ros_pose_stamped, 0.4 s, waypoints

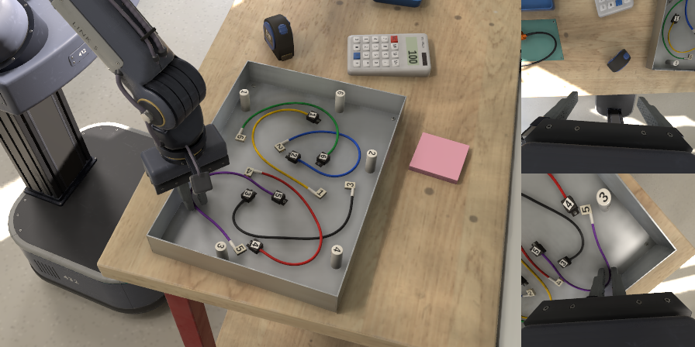R 518 -283 22, 0 0 -100, -62 -78 0, 11. L 431 123 174, 0 0 -100, 0 -100 0, 110. Camera 871 -722 784, -29 54 -79, 91 41 -5
right_pose: {position: {x: 0.5179, y: -0.2831, z: 0.0219}, orientation: {x: 0.944, y: -0.329, z: -0.002, w: 0.001}}
right_gripper: {position: 0.0110}
left_pose: {position: {x: 0.4313, y: 0.1234, z: 0.1744}, orientation: {x: -1.000, y: 0.000, z: 0.001, w: 0.000}}
left_gripper: {position: 0.1100}

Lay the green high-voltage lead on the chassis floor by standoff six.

right_pose: {position: {x: 0.5296, y: -0.2901, z: 0.0598}, orientation: {x: 0.944, y: -0.329, z: -0.001, w: 0.001}}
left_pose: {position: {x: 0.4315, y: 0.1231, z: 0.1744}, orientation: {x: -1.000, y: 0.000, z: 0.000, w: 0.000}}
